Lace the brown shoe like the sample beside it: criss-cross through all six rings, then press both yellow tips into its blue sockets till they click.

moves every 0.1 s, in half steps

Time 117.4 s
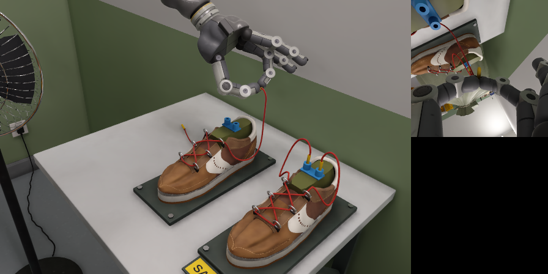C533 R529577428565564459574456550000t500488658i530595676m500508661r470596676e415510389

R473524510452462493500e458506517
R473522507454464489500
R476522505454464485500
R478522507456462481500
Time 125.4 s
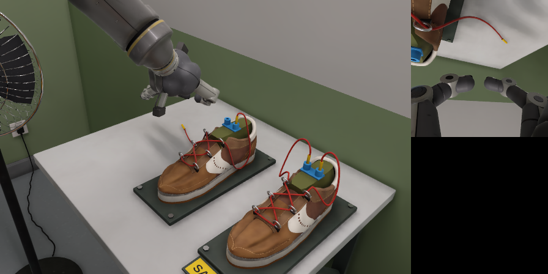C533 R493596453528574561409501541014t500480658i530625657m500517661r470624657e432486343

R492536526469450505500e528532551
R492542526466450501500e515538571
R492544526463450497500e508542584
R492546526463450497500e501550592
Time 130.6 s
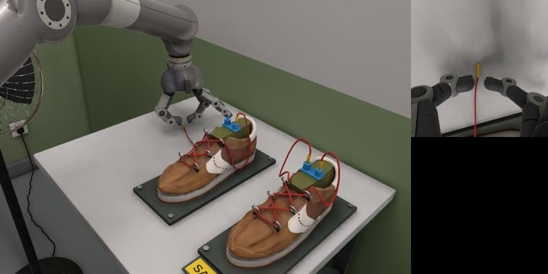C533 R486629479505600501594495533014t500480658i530625657m500517661r470624657e432533398

R502506499
hold
hold
R500510500502496499500
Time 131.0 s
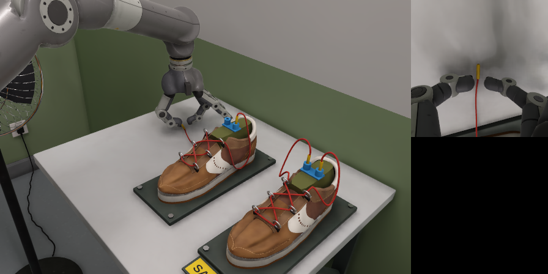C533 R486629479505600501595495532014t500480658i530625657m500517661r470624657e432533398

R499518498502496496500
R499516498502498496500
R500512500
hold
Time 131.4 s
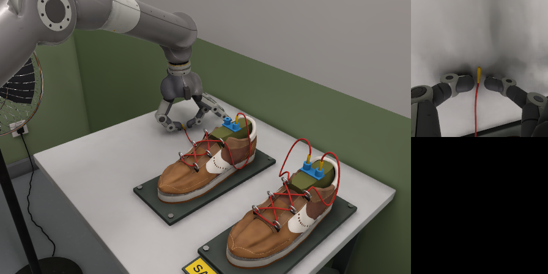C533 R486633479507600503594493534014t500480658i530625657m500517661r470624657e432533398

hold
Rt500504500m500495500
Rt500505500
R500502500m500494500
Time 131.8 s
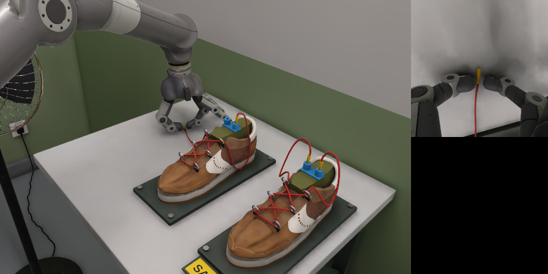C533 R486633479507600503594493534009t500482658i530625657m500514661r470624657e432533398

Rt500504500m500494500
Rt500504500m500494500
hold
Rt500504500
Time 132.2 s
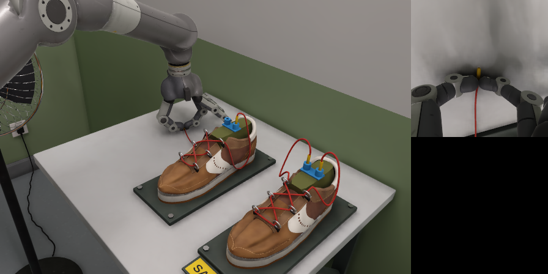C533 R486633479507600503594493534000t500486658i530625657m500508661r470624657e432533398

Rt500502498i500499501m500495497
Rt500507495i500494505m500486491r500496504
Rt500512491i500493506m500477484r500493506
Rt500515490i500493506m500475482r500493506
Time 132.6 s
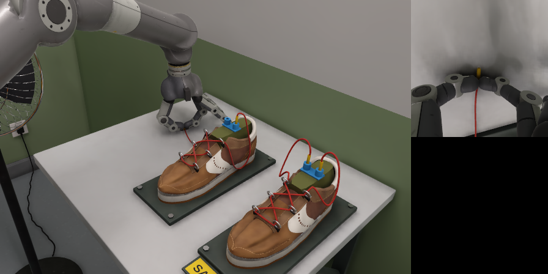C533 R486633479507600502594493534000t500487658i530621660m500508660r470622659e432533398

R500498500t500516490i500492506m500475482r500492506
R500490497i500492506r500492506
R500480497t500516489i500492506m500474481r500492506
R502468493i500492505r500492505
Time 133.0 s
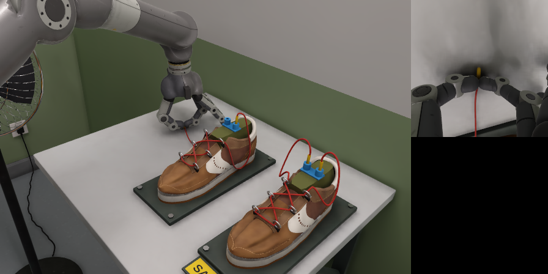C533 R486631478507600502594493533000t500487658i530612667m500508661r470612667e431531397

R504460489i500492505r500492505
R506454485i500493504r500492505
R505456484i500493504r500492505
R503474490i500494503r500492504
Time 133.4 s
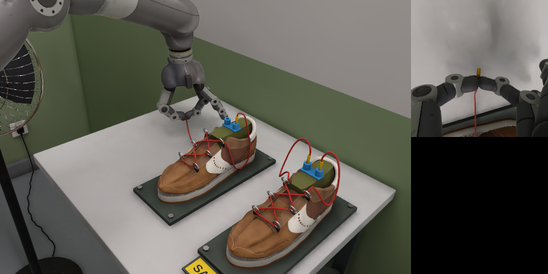C533 R487622475507600503594493533000t500487658i530603672m500508661r470603672e431525394

R500492497
Ri500496502
Ri500496502r500496501
hold
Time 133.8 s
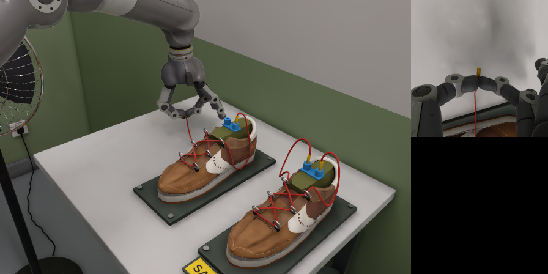C533 R487621475507600503594493534000t500487658i530598675m500508661r470597675e431525394

hold
R509470481481484491500
R517440462463468480500
R516428458458464477500
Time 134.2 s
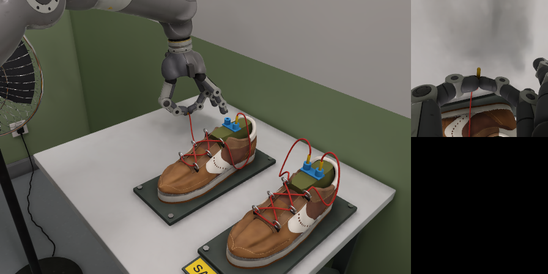C533 R490614471514599491589492545000t500487658i530596676m500508661r470594676e428526396

R518432457455464476500
R519438456455464473500
R515444456459464471500
R513450458461466467500
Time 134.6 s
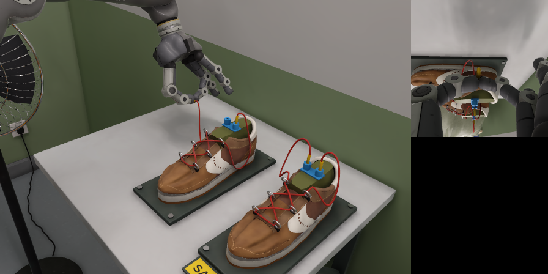C533 R494601461538587469571494570000t500487658i530596676m500508661r470594676e419524398

R515458456463468463500
R515468459466470458500
R513474458469470455500
R512478459473468453500e426472490
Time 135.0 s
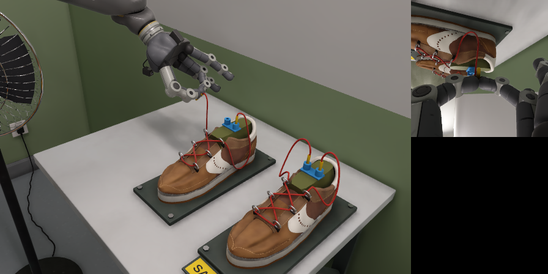C533 R498593451569562462552495586000t500487658i530596676m500508661r470594676e403517397

R515484459474468452500e428482494
R516486461474470452500e428498501
R517488462475474453500
R528496467479480458500
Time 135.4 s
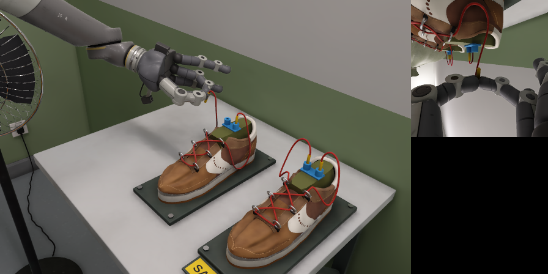C533 R502588443592527472530497595000t500487658i530596676m500508661r470594676e389515397

R538504474484486465500
R546512481489492471500
R545518487492498476500
R531524492495500484500
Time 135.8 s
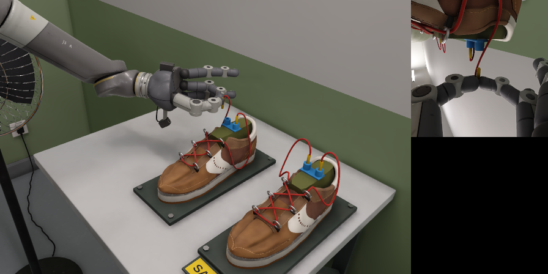C533 R511590439597504476524500597000t500487658i530596676m500508661r470594676e385527404

R516526495
R503516498
R499506498
hold
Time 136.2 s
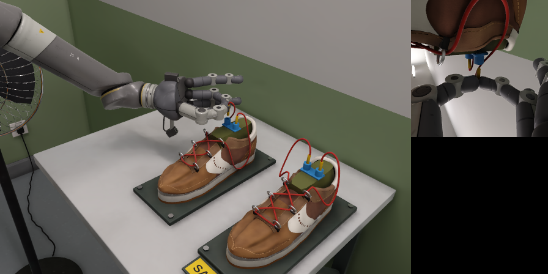C533 R513594438597500476524500597000t500487658i530596676m500508661r470594676e386532406

hold
R500506500
R502512499
R502514499
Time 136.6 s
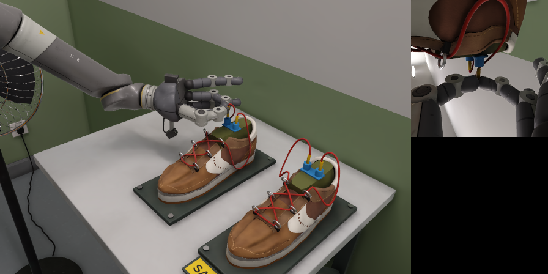C533 R513595438597500477523500597000t500487658i530596676m500508661r470594676e386532406

R502512499
R500512500
R500514500
R500516500
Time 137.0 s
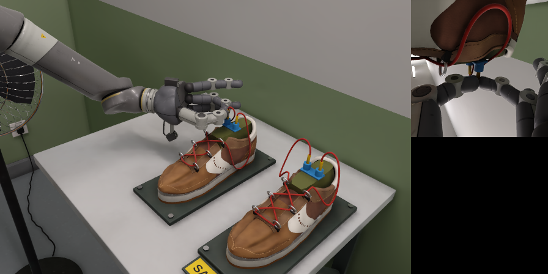C533 R513597438597500476524500597000t500487658i530596676m500508661r470594676e387534407

R500518500
hold
hold
hold
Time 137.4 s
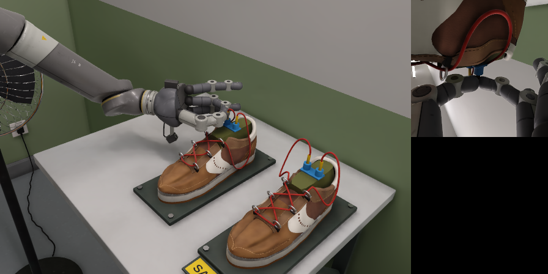C533 R513598438597500477523500597000t500487658i530596676m500508661r470594676e387535407

R502502499
R502496499500500500500
hold
hold
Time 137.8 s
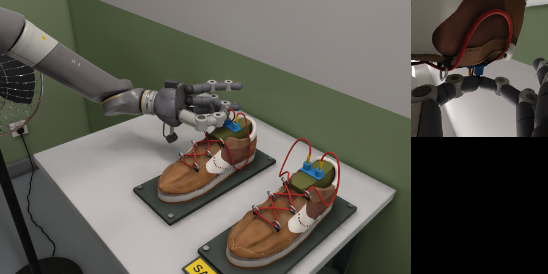C533 R513598438597500477523500597000t500487658i530596676m500508661r470594676e386534407

hold
R500498500t500512492i500499500m500480487
Rt500504497m500493496
Rt500499500i500501500m500501500
Rt500498500i500501500m500502500
Rt500496500m500504500
R502500499t500495500m500505500
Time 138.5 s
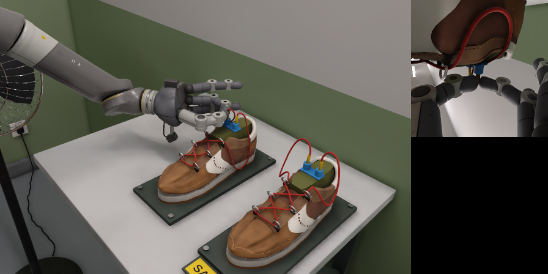C533 R513597438597500477523500597002t500485658i530596676m500510661r470594676e386534407

Rt500493500i500514492m500509500r500513493
Rt500496500i500517490r500517491
Ri500516490r500522488
Ri500515489r500515490
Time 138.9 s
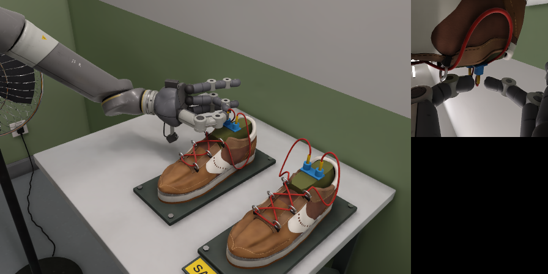C533 R514598438597500477523500597014t500480658i530612667m500518661r470614666e387534407

R496500501i500513490r500512491
R481496504i500510492m500500499r500507494
R462492509i500506495r500510492
R445480513r500509492
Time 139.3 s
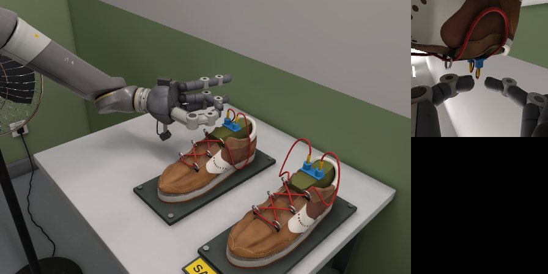C533 R508596439597500477523500597015t500480658i530624658m500518660r470622659e384533406

R436468515r500504496
R438460514502500506500r500501499
R444454512502500513500
R459452508505500524500
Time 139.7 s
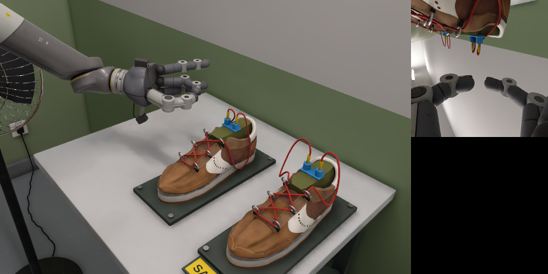C533 R494587442597508478523501597015t500480658i530624657m500518660r470625657e376523400

R475454506507502530500
R482454506508502534500
R484454505509502536500
R482452503509500536500
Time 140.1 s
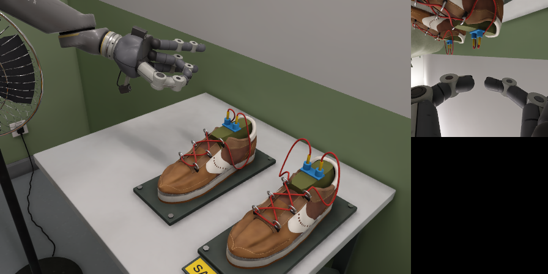C533 R490578444592534478523500597015t500480658i530624657m500518660r470625657e381506388

R485456504509500533500
R491474504505500521500
R498492501
hold
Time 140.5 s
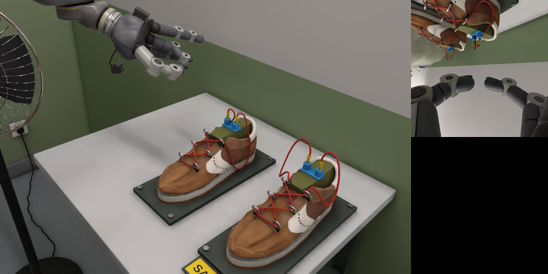C533 R488573444587546480523500597015t500480658i530624657m500518660r470625657e386498380

hold
hold
hold
hold
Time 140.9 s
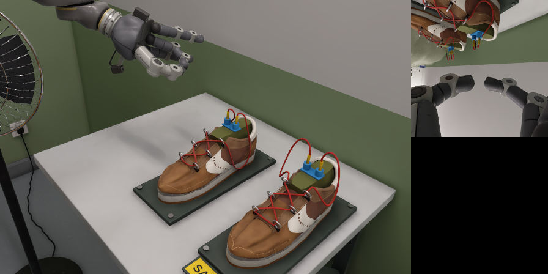C533 R488573444587545480523500597015t500480658i530624657m500518660r470625657e386498381

hold
hold
hold
hold
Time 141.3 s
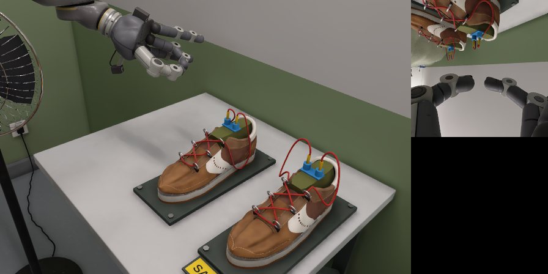C533 R488573444587545480523500597015t500480658i530624657m500518660r470625657e386498381

done
